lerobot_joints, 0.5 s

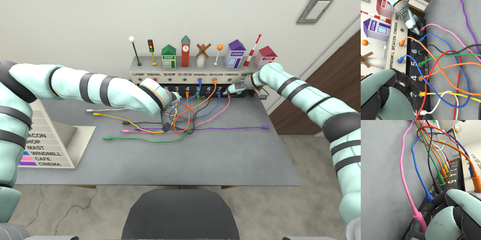R joints 66 56 -53 65 129 -67 -71, 638 -259 31, 36 0 -93, -1 100 0, 0, tips 19 31 89, 15 49 91, 5 37 53. L joints 95 49 -81 125 71 -91 78, 480 46 127, 31 29 -91, -70 72 0, 23, tips 14 -15 90, 14 -64 91, 5 -37 63. Torso joints 195. Base. Head 0 46. Camera 167 0 502, 55 0 -83, 0 -100 0
{"right_j1.pos": 65.7, "right_j2.pos": 56.2, "right_j3.pos": -53.5, "right_j4.pos": 65.3, "right_j5.pos": 129.0, "right_j6.pos": -66.6, "right_j7.pos": -71.3, "right_grip.pos": 0, "right_thumb_x.pos": 19.1, "right_thumb_y.pos": 31.1, "right_thumb_z.pos": 88.6, "right_index_x.pos": 15.2, "right_index_y.pos": 49.4, "right_index_z.pos": 91.2, "right_middle_x.pos": 5.3, "right_middle_y.pos": 37.5, "right_middle_z.pos": 52.9, "left_j1.pos": 95.0, "left_j2.pos": 49.4, "left_j3.pos": -80.5, "left_j4.pos": 125.3, "left_j5.pos": 70.8, "left_j6.pos": -90.8, "left_j7.pos": 77.5, "left_grip.pos": 28, "left_thumb_x.pos": 13.8, "left_thumb_y.pos": -15.3, "left_thumb_z.pos": 90.4, "left_index_x.pos": 13.7, "left_index_y.pos": -64.2, "left_index_z.pos": 90.9, "left_middle_x.pos": 5.0, "left_middle_y.pos": -36.9, "left_middle_z.pos": 62.6, "t1.pos": 194.8, "forward.pos": 0.0, "left.pos": 0.0, "turn_left.pos": 0.0, "pan.pos": 0.1, "tilt.pos": 45.7}

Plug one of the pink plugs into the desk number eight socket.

{"right_j1.pos": 64.7, "right_j2.pos": 56.2, "right_j3.pos": -52.1, "right_j4.pos": 65.0, "right_j5.pos": 128.5, "right_j6.pos": -65.1, "right_j7.pos": -73.9, "right_grip.pos": 0, "right_thumb_x.pos": 17.4, "right_thumb_y.pos": 45.8, "right_thumb_z.pos": 80.4, "right_index_x.pos": 19.2, "right_index_y.pos": 33.2, "right_index_z.pos": 81.3, "right_middle_x.pos": 5.2, "right_middle_y.pos": 37.5, "right_middle_z.pos": 53.0, "left_j1.pos": 95.0, "left_j2.pos": 49.3, "left_j3.pos": -80.6, "left_j4.pos": 125.0, "left_j5.pos": 70.8, "left_j6.pos": -90.7, "left_j7.pos": 77.4, "left_grip.pos": 28, "left_thumb_x.pos": 14.5, "left_thumb_y.pos": -15.8, "left_thumb_z.pos": 90.5, "left_index_x.pos": 13.5, "left_index_y.pos": -64.5, "left_index_z.pos": 91.2, "left_middle_x.pos": 4.9, "left_middle_y.pos": -36.9, "left_middle_z.pos": 62.7, "t1.pos": 194.8, "forward.pos": 0.0, "left.pos": 0.0, "turn_left.pos": 0.0, "pan.pos": 0.3, "tilt.pos": 45.6}
